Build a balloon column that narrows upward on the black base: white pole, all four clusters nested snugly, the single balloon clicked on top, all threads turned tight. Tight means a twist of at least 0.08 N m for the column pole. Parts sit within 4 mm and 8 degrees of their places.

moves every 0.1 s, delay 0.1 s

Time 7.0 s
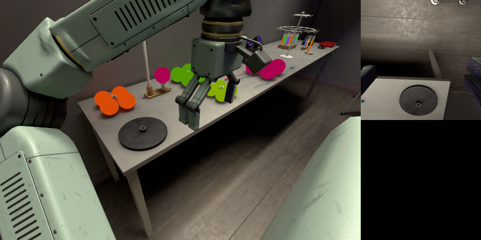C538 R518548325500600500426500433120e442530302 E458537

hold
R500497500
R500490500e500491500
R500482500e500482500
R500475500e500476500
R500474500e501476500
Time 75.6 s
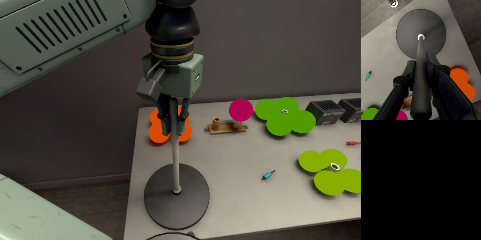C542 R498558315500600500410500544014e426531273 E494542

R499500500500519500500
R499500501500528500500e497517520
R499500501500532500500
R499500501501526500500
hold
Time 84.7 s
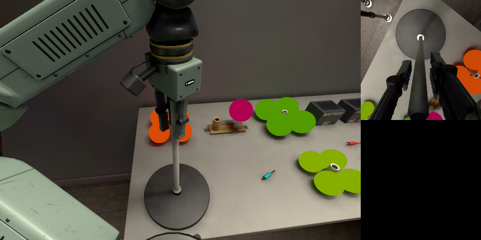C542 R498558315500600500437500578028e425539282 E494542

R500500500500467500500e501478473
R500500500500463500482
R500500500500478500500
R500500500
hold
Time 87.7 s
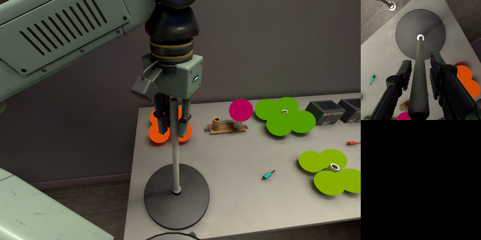C542 R498558315500600500414500551028e425533275 E494542

hold
hold
hold
hold
hold
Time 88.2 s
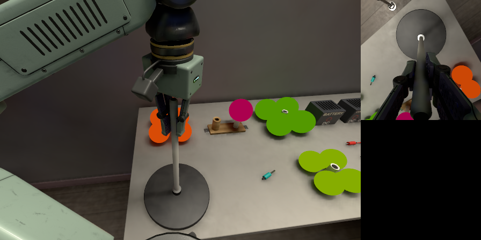C542 R498558315500600500414500551014e425533275 E494542

R499500501501502500495
R499500501501513500500e499507507
R499500501500524500500
R499499501500530500500
R499499501500530500500e500518522
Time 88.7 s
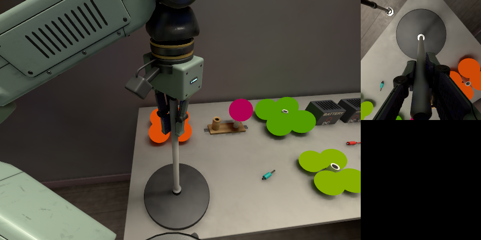C542 R498558315500600500431500573014e425538281 E494542

R499499501500520500500
R499499501500508500500
hold
hold
R499499501500500500514
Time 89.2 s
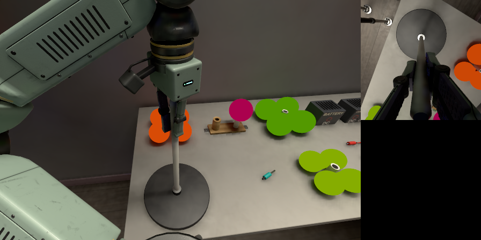C542 R498558315500600500445500584014e425540284 E494542

hold
hold
hold
hold
hold
R500500500500488500500
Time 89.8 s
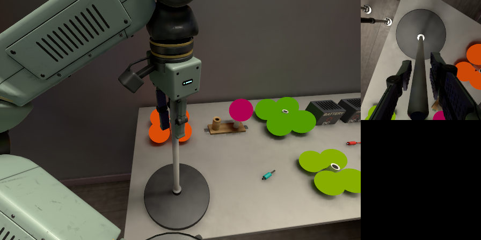C542 R498558315500600500445500584028e425540284 E494542

R500500500500467500500e500479475
R500500500500462500482
R500500500501479500500
hold
R499500500500500500500
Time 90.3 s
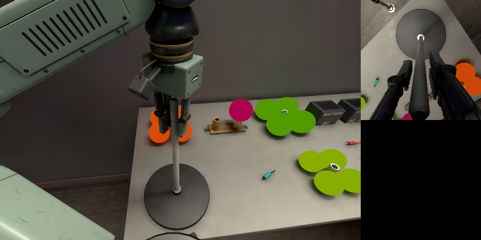C542 R498558315500600500417500556019e425533276 E494542

R499500500
hold
hold
R499500500500500500495
R499500500500508500500
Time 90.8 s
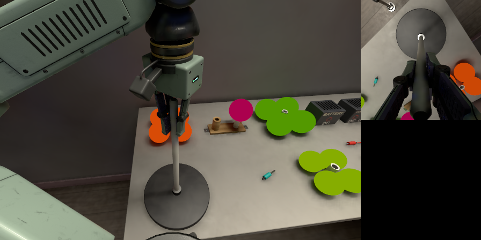C542 R498558315500600500417500556014e425534276 E494542

R499500500500523500500e499513516
R499500500500527500500
R498500500500517500500
hold
hold
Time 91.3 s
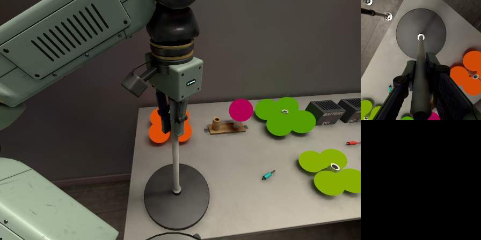C542 R498558315500600500436500576014e425539282 E494542

R499500501500500500514
hold
R499500500
hold
R500500500500497501500
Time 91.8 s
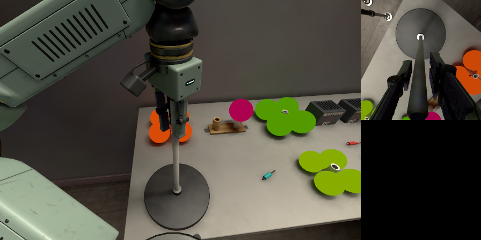C542 R498558315501600500435500576029e425539282 E494542

R500500500500478501500e501484482
R500500500500461500500
R500499499500468500500
R500499500500487500500
hold
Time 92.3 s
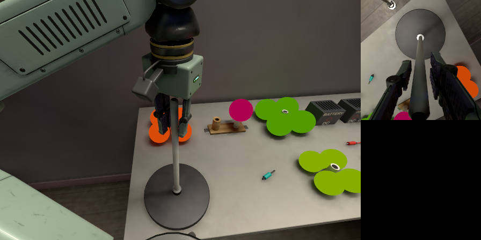C542 R498558315500600500412500547028e426532274 E494542

R500501501500500499482
R500500500
hold
hold
hold
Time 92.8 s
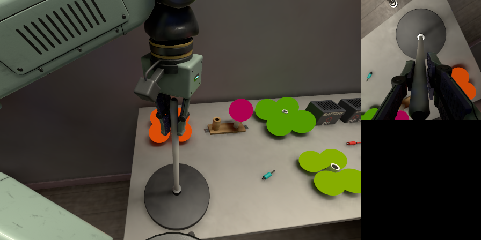C542 R498558315501600500411500545015e425532274 E494542

hold
R499500500500502501495
R499500500500512501500e499505507
R499500500500524500500
R499500500500531500500e498518522
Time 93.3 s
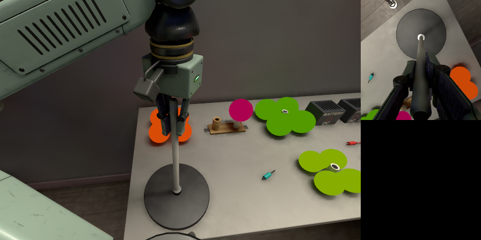C542 R498558315500600500416500555014e425534277 E494542

R499500500500531500500
R499500501500520500500
hold
hold
R498500501500500500514
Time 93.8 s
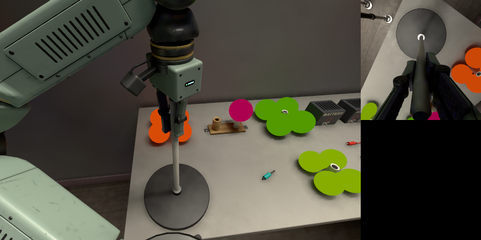C542 R499559315500600500440500580014e425540283 E494542

hold
R499500500
hold
R501500500500497500500
R500500500500478500500e501484481
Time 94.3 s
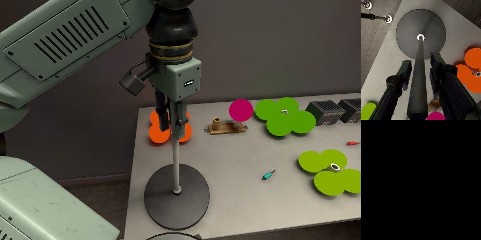C542 R498559315500600500439500580028e425540283 E494542

R500500500500461501500
R500499499500469501500
R500499500500487500500
hold
R500500500500500499482
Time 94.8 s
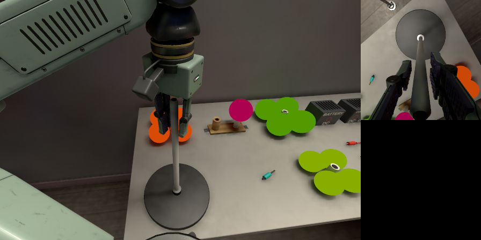C542 R498558315500600500413500550028e426532275 E494542

hold
R500500500
hold
hold
hold
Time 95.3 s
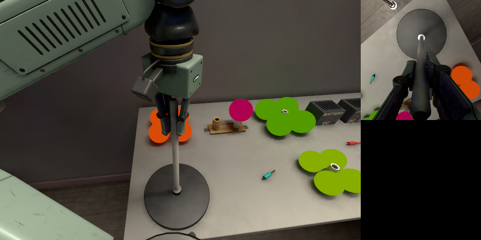C542 R498558315501600500413501550015e425533275 E494542

hold
R499500501501500501495
R499500501501502501500
R499500501500513501500e499505507
R499500501500524500500
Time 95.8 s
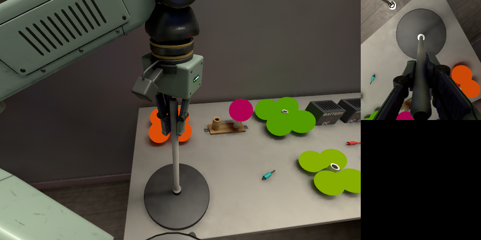C542 R498558315500600500417500556014e425533276 E494542

R499500501500530500500
R499500501500530500500e500519523
R499500501500520500500
hold
hold
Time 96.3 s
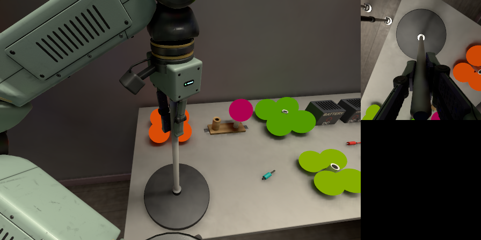C542 R498558315500600500444500583014e425540284 E494542

R499500501500500500514
hold
hold
hold
hold
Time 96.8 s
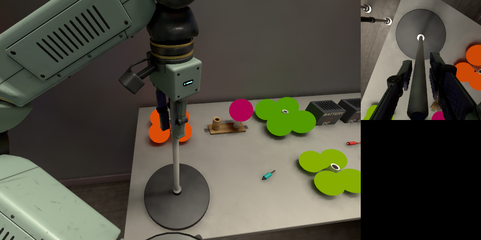C542 R498558315500600500444500583028e425540284 E494542

hold
R500500500500496500500
R500500500500478500500
R500500500500461500500e501474469
R500500499500469500500
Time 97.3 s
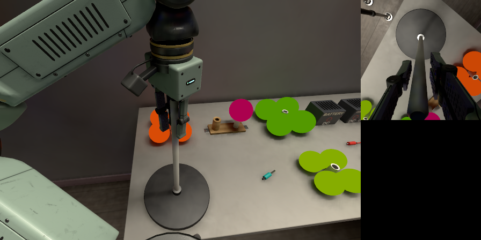C542 R498558315500600500423500564028e425535278 E494542

R499500500500487500500
R499500501500498500500
R500500501500500500482
hold
hold
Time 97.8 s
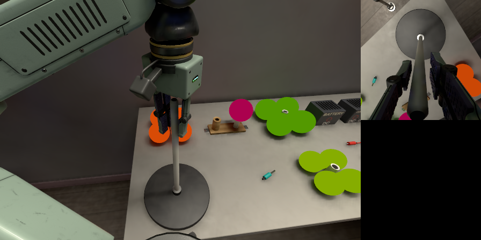C542 R498558315500600500416500554026e425533275 E494542

hold
hold
hold
hold
R499500500500500500495
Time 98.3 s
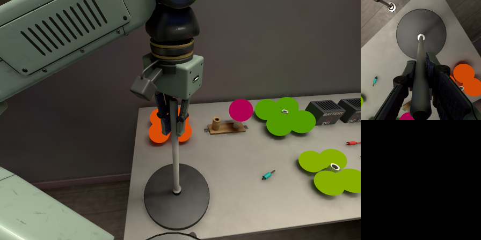C542 R498558315500600500416500555014e425533275 E494542

R499500500500502500500
R499500500500515500500
R499500500500527500500
R499500501500523500500e499514516
hold
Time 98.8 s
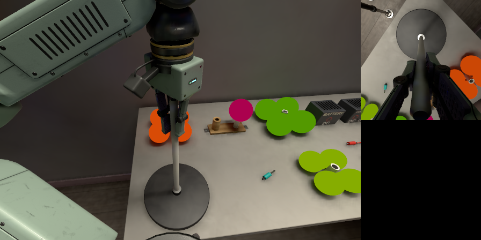C542 R499558315500600500433500574014e425538281 E494542

hold
hold
R498500500500500500514
hold
hold
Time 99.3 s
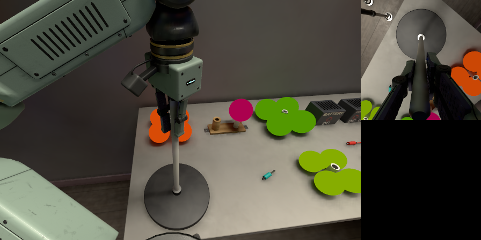C542 R498558315500600500434500575019e425538281 E494542

hold
hold
hold
R500500500500488500500
R501500500500467500500
R500499500500463500482e504475472
